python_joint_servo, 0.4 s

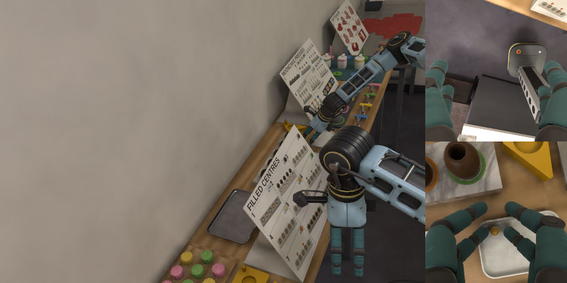R joints 67 78 -100 101 -137 46 -14, 488 -455 883, 44 -23 -87, -46 -89 0, 20, tips 19 -18 131, 19 18 131, -19 18 131, -19 -18 131. L joints 152 75 -128 106 110 -108 119, 394 380 1225, 0 0 -100, 0 -100 0, 112, tips 19 66 131, 19 -66 131, -19 -66 131, -19 66 131. Torso joints 785. Base. Camera 427 865 1823, 30 -77 -56, -95 -23 -19
right.servo_j([1.165, 1.358, -1.742, 1.767, -2.390, 0.809, -0.242])
right.gripper.move(0.020)
right.move_thumb(0.019, -0.018, 0.131)
right.move_index(0.019, 0.018, 0.131)
right.move_middle(-0.019, 0.018, 0.131)
right.move_ring(-0.019, -0.018, 0.131)
left.servo_j([2.653, 1.317, -2.238, 1.856, 1.914, -1.878, 2.077])
left.gripper.move(0.112)
left.move_thumb(0.019, 0.066, 0.131)
left.move_index(0.019, -0.066, 0.131)
left.move_middle(-0.019, -0.066, 0.131)
left.move_ring(-0.019, 0.066, 0.131)
torso.move(0.785)
base.move(0.000, 0.000, 0.000)

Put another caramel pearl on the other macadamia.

right.servo_j([1.153, 1.353, -1.745, 1.759, -2.408, 0.796, -0.225])
right.gripper.move(0.018)
right.move_thumb(0.019, -0.015, 0.131)
right.move_index(0.019, 0.015, 0.131)
right.move_middle(-0.019, 0.016, 0.131)
right.move_ring(-0.019, -0.016, 0.131)
